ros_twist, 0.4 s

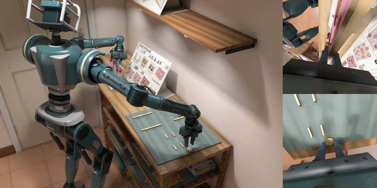R 159 -734 853, 0 0 -100, 85 -52 0, 26. L 494 -26 950, -50 -28 -82, 81 -50 -32, 12. Base. Camera -863 -1101 1879, 70 45 -55, 54 -84 -1

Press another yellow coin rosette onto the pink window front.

right_twist: {linear: {x: -0.004, y: -0.004, z: -0.011}, angular: {x: 0.02, y: 0.01, z: 0.02}}
right_gripper: {position: 0.026}
left_twist: {linear: {x: 0.000, y: 0.000, z: 0.000}, angular: {x: 0.00, y: 0.00, z: 0.00}}
left_gripper: {position: 0.000}
cmd_vel: {linear: {x: 0.000, y: 0.000}, angular: {z: 0.000}}
